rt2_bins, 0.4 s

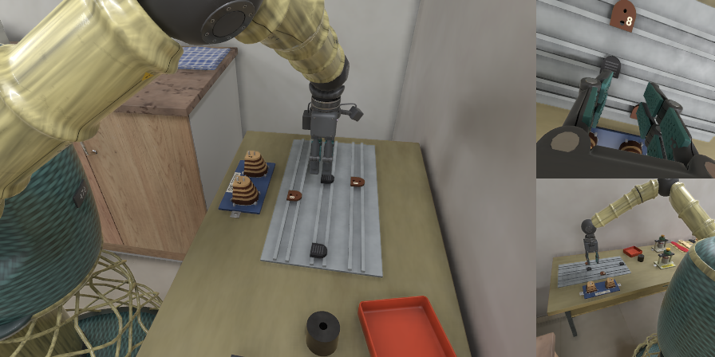R 716 130 87, 0 -1 -100, -29 -96 1, 45. Base. Camera 535 -573 591, 5 79 -61, 99 -10 -4

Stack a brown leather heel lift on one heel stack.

0 187 130 112 128 128 128 152 128 128 128
